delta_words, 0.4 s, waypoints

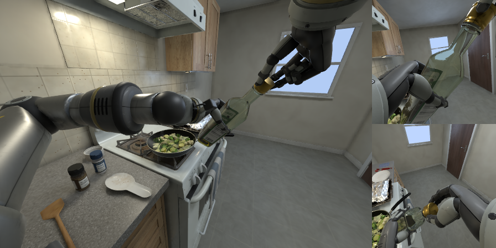R 168 14 272, -31 77 56, 94 15 31, 24, tips 9 21 104, 21 57 105, 7 59 105, -9 36 47, -18 35 42. L 129 132 356, 73 67 13, -31 50 -81, 62, tips 13 -1 106, 18 -83 106, 3 -70 107, -10 -75 102, -24 -74 92. Head 28 22. Camera 441, 0 37 93, 100 0 0

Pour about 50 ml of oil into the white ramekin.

R up 2 near 1 tipaway 15 ccw 38 tipright 28 close 15t506528489i497487495m498484494r500500500l500500500 L left 1 up 2 near 1 tipaway 1 close 15t497466497i501515502m501512498r500500500l501501500
